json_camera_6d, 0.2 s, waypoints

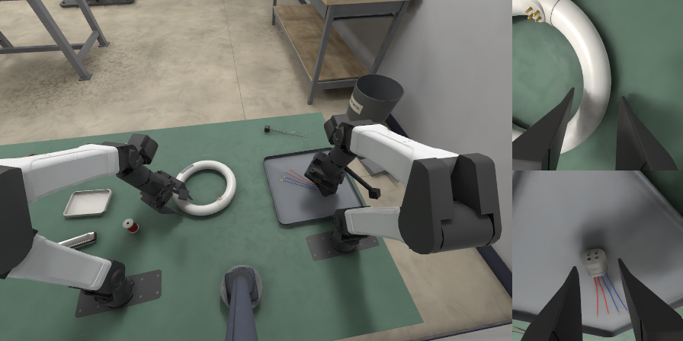R 227 59 704, -20 48 85, -50 70 -52, 44. L -213 104 664, 32 51 80, -51 81 -31, 50. Camera 635, 0 -58 -81
{"right": {"position": [0.227, 0.059, 0.704], "rotation": [0.844, 0.528, -0.100, -0.497, 0.698, -0.516], "gripper": 0.044}, "left": {"position": [-0.213, 0.104, 0.664], "rotation": [0.799, 0.305, -0.518, -0.507, 0.806, -0.307], "gripper": 0.050}}

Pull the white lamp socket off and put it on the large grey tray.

{"right": {"position": [0.229, 0.044, 0.680], "rotation": [0.844, 0.528, -0.099, -0.497, 0.699, -0.514], "gripper": 0.044}, "left": {"position": [-0.222, 0.094, 0.634], "rotation": [0.800, 0.307, -0.515, -0.507, 0.806, -0.306], "gripper": 0.050}}
